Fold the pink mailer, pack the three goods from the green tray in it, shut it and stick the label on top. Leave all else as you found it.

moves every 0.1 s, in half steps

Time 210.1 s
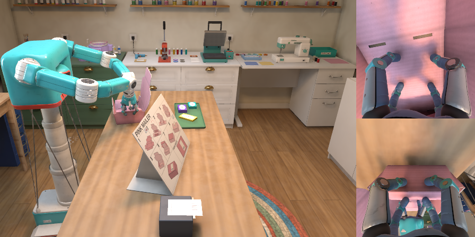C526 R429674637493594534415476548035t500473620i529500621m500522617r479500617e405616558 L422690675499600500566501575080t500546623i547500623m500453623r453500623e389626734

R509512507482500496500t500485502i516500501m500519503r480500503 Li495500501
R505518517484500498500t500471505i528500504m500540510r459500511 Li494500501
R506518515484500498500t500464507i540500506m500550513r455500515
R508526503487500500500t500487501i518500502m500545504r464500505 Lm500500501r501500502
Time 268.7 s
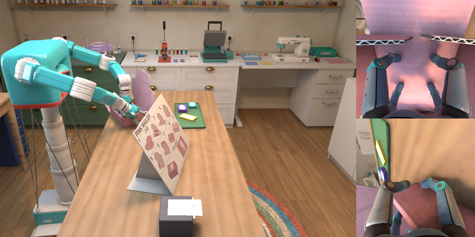C526 R448684631563568538422550538033t500477623i523500623m500523623r475500623e403613553 L418690664499600499523501597079t500546623i546500623m500454623r454500623e389628725

R520540478r507500498
R520540478r508500498 L507534498i503500503
hold
hold
Rr508500498 Li504500502
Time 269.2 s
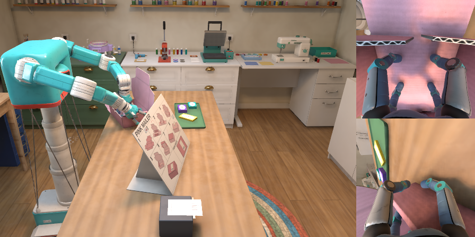C526 R448685631562569537422549538033t500477623i523500623m500523623r475500623e404613554 L417690664499600499523501597080t500546623i545500623m500453623r453500623e389628725

R520538478 Li505500502
R520540478m500496500 Lr498500501
R520544478r509500498
R521546476r509500497 Li506500501
R520548475
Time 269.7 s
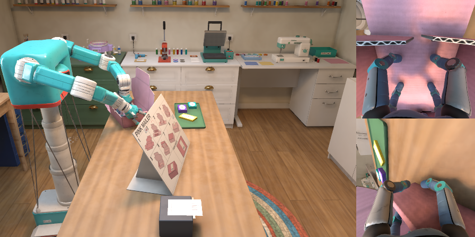C526 R448685631562569537422549538033t500477623i523500623m500523623r476500624e404613554 L417690664499600500523501597080t500546623i545500623m500453623r453500623e389628725

Li507500501r498500500
hold
Lm500500501
Li508500502m500500501r499500500
R520548475r509500497
R520550475 L510538497m500501500
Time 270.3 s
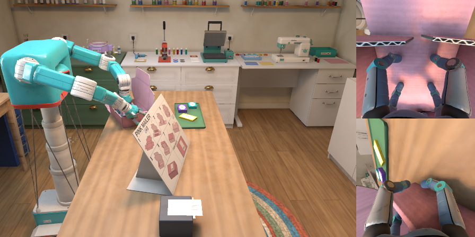C526 R448685631562569537422550537033t500477623i523500623m500523623r476500623e404612554 L417690664499600499523501597080t500546623i545500623m500453623r453500623e389628725

R520554475m500497499 Li509500502
R520558475
R521560473
Li510500502r500500501
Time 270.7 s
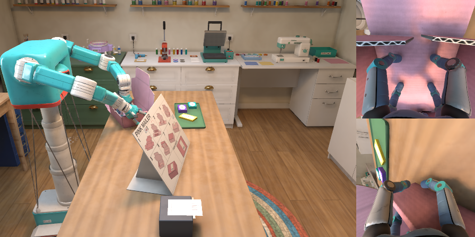C526 R449685632562569537422551536033t500477623i523500623m500523623r477500623e404613555 L417690664499600499523501597080t500546623i545500623m500453623r453500623e389628725

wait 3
Li511500502
R520560472 Lm500502501
Rr507500498 Lr500500501
Li511500502
Rt500504500i496500500m500498499r504500499 L507540498i512500501m500502500
R518554474t500505500i495500500m500499500r501500500
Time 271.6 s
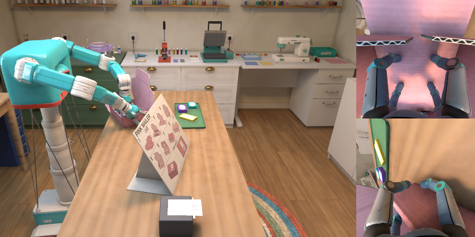C526 R449685631563569536422552536031t500478623i522500623m500523623r477500623e404613555 L417690664499600499523501597080t500546623i545500623m500453623r453500623e389628725

R517550475t500505500i495500500r501500500
R516544480t500505500i495500500m500499500r501500500 Lm500502500
R515536481t500505500i495500500m500499500r501500500 Li512500502m500502500
R514530483t500505500i495500500e485514468
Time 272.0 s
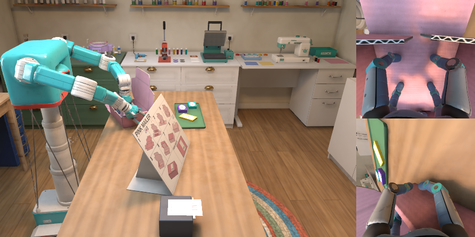C526 R448685631562570536422549538026t500485623i516500623m500524624r475500624e404612554 L418690664499600499523501597079t500546623i547500623m500454623r455500623e389628725

R513524487t500505500i495500500
R512520491t500505500i494500500
R511516493t500505500i494500500
R508512496t500505500i494500500 Li511500501r497500501
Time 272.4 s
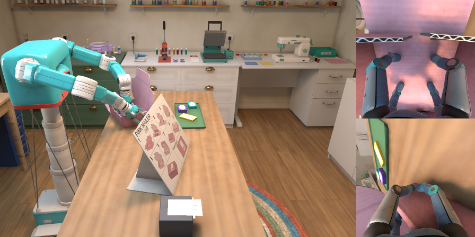C526 R448685631562569536422550538021t500490623i510500624m500524624r475500624e404612554 L418690664499600500523501597079t500546623i547500623m500454623r455500623e389628725

R506508502t500505499i494500499
R503506505t500505499i494500499 Li510500501
R501506508t500502499i497500498m500496498r504500498 Lr496500501
R501506508t500503498i494500496m500492497r507500497 Lr495500501
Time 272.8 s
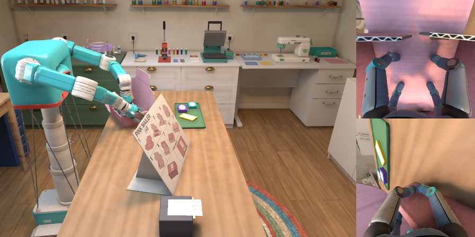C526 R448684632563568537423551538017t500493623i508500624m500524623r476500623e404612554 L418690664499600500523501597079t500546623i548500623m500454623r456500623e389628725

Rt500504497i492500495m500491497r509500497 Lm500500501r494500501
Li508500502
Rr506500498 Lr493500501
hold
R502502507 Li507500502r492500501
R501498506
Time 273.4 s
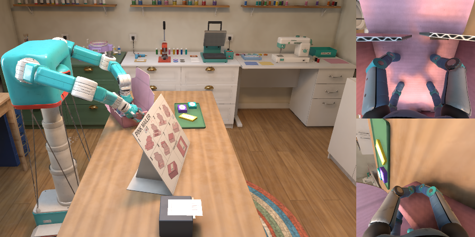C526 R448684632563568537423551538014t500493623i507500623m500520623r479500623e404612554 L418690664499600499523501597078t500546623i548500623m500455623r456500623e389628725

R502496504 Lm500499501r491500501
R502494504 Lm500499500
R502494504 Li506500501r490500500
R503498505
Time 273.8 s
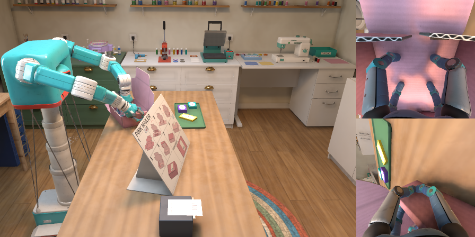C526 R447683632563568537423551538013t500493623i507500623m500520622r480500622e404611553 L418690664499600499523501597078t500546623i548500623m500455623r456500623e389628725

Lm500498500r489500500
Rm500496499 Li505500502
Rr504500499 L503538500t500504500i509500501m500494500r485500500
L504528501501500498500t500514500i519500500m500484500r476500499
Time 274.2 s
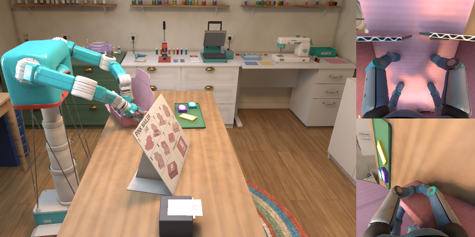C526 R447683632563568536423551538013t500493623i507500623m500520623r480500622e404611554 L418690664499600499523501597081t500548623i548500623m500454623r452500623e389628725

L505518504501502498500t500518499i522500499m500480500r473500498
L508508506501504498500t500512499i525500498m500482499r475500496
Rm500496498 L508498506t500503500i523500497m500496500r498500500
L510488503501504496500t500498500i506500498m500503500r509500501
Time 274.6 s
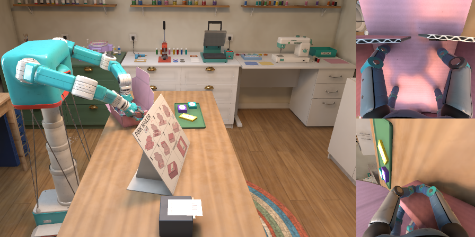C526 R447682632563568537423551538013t500493623i507500623m500519623r480500623e404611554 L418689665499600500525500597112t500561623i572500622m500436623r429500621e389628726

Ri493500497m500498499r503499499 L511476499500504497500i492500501r513500503
Rt500503498i494500497r502499499 L509446489497506500500i488500501r509500501
L503420480493510499500i490500501m500502500
L496418489490514497500m500501500r502500500
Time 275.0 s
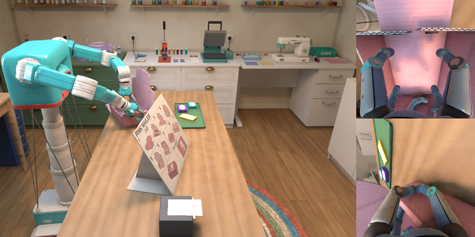C526 R447682632563568537423551538014t500493623i507500623m500520623r480500623e404611554 L418675663501600496531504595107t500560623i561500623m500440623r440500623e391622728

Rt500503499 L487432507490516497500
L479450527488518496500
L471468543485524493500
Ri493500496m500498499 L461486569483536486500
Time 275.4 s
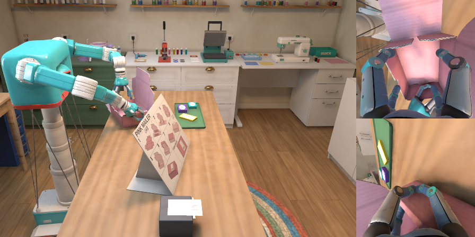C526 R447682632563568537423551538014t500493623i507500623m500520623r480500623e404611554 L412664670505599485547511588106t500560623i560500623m500440623r440500623e389618742

L453502588482546478500
L455520589481552472500
L464536578485554470500
L476558565491550473500
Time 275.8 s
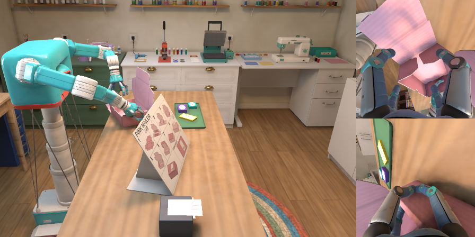C526 R447682632563568537423551538014t500493623i507500623m500520622r480500623e404611554 L403669689517593469578506562106t500560623i560500623m500440623r440500623e373621769

L486570553496542476500
L495548532498526486500
L501520511
hold
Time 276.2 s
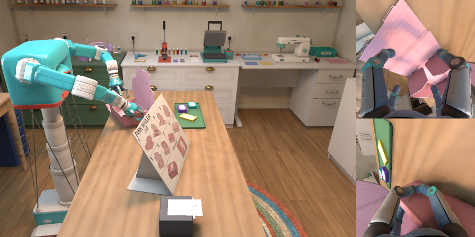C526 R447682632563568537423551538014t500493623i507500623m500520622r480500623e404611554 L401677694520591464587500549106t500560623i560500623m500440623r440500623e364624777

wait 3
L506506502
hold
Rm499498499
Rm499498499
Rm499498499
Rm499498499
Lt500509500i482500500m500494500r494500500
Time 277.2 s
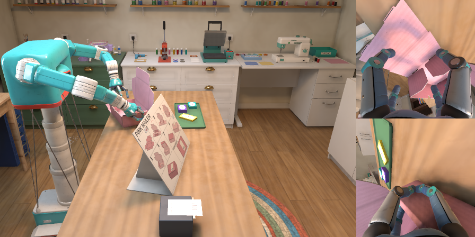C526 R447682632563568536423551538014t500493623i507500623m500520622r480500623e404611554 L401677694520591465587500549106t500560623i559500623m500440623r440500623e364624777

Lt500517496i478500501m500484496r488500498
Rm499498500 Lt500523491i479500500m500479493r488500498
Rm499498500 Lt500521489m500479491r488500497
Rm499498499 Lt500516491m500483492r490500498
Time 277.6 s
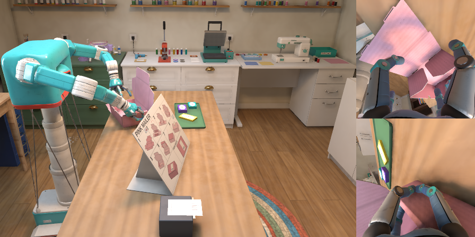C526 R447682632563568536423551538014t500493623i507500623m500520623r480500623e404611554 L401677694520591465587500549126t500584614i538500623m500419617r427500621e364624777

Rm499498499 Lt500514491i498500500m500488493r491500497
Rm499498499 Lt500511492m500491494r492500497
Rm499498499 Lm500492495r493500497
Rm499498499 Lt500504497
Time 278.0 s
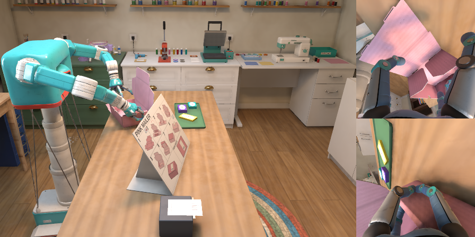C526 R447682632563568536423551538014t500493623i507500623m500520622r480500623e404611554 L401677694520591465587500549126t500596607i537500623m500408611r417500618e364624777

Rm499498499 Lm500494496
Rm499498499 Lm500495497
Rm499498499 Lm500496497
Rm499498499
Rm499498499 L511508493492500497500
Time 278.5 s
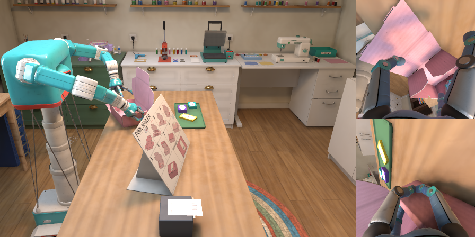C526 R447682632563568536423551538014t500493623i507500623m500520622r480500623e404611554 L401677694520591465587500549126t500598605i536500623m500401606r415500617e364624777

R504508501m499498500 L518518481479500488500m500498498
Rm499498500 L521524471468502482500
R503510502m499498499 L523526467465502480500e451540517
Rm499498499 L526524464472500483500m500498498e465538506
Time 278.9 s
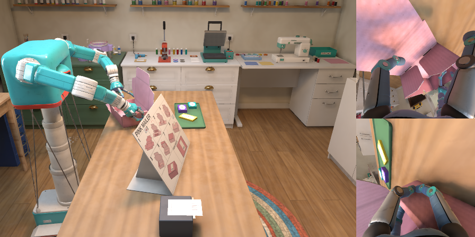C526 R447682632563568537423551538014t500493623i507500623m500520623r480500623e404611554 L405680688530579447587500549126t500598605i536500623m500402607r415500617e359631778

R504510501m499498499 L528524458
Rm499498499 L527520460496500499500
Rm499498499 L520514475
Ri495500497m499497499r503500498 L514508486
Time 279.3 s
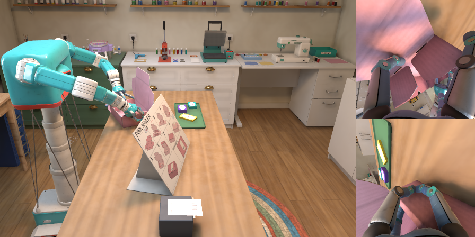C526 R447683632563568537423551538014t500493623i507500623m500520622r480500623e404612554 L409683680533574442587500550126t500598605i536500623m500401606r415500617e362636773

Ri494500497m499498499r503500499 L513506487
Rm499498499 L510510490
Ri494500497m499497499 L507512495
Rm499498499 L503516500
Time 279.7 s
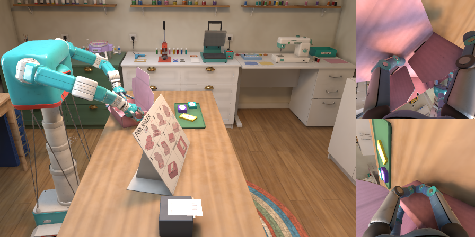C526 R447683632563568537423551538014t500493623i507500623m500520622r480500622e404612554 L410683678533574442587500550126t500598605i536500623m500401606r415500617e363638771

Rt500504498m499498500 L504516501
Rm499498500 L504516501
Rm499498500 L504518501i503500501
Rm499498499 L504518501i506500501
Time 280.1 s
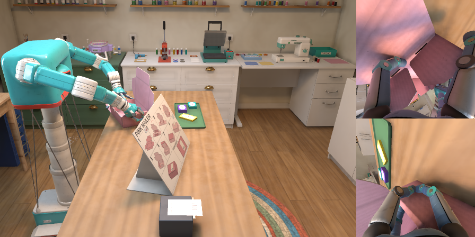C526 R447683632564568536423551538014t500493623i507500623m500520623r480500623e404612554 L410685678533574442587500550126t500598605i532500622m500401606r415500617e363638770

Rm499498499 Li510500502
Rm499498499 L506516499i515500503
Rm499498499 Li517500502
Li519500502
Li521500501
R506508502 Li521500501
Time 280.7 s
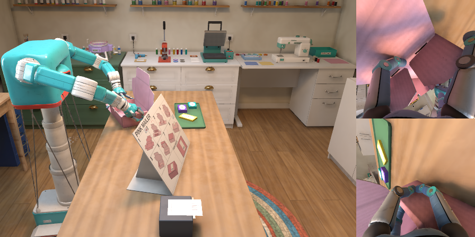C526 R447683632564568537423551538014t500493623i507500623m500520622r480500623e404612554 L410685678533574442587500550126t500598605i534500622m500401606r415500617e363638770

R506510502 Li521500501
Li521500501
hold
Ri493500496
Rt500505498i492500496m499497500
Rt500505497m499497499r504500499 Lt500498503
Lt500487511m500503502
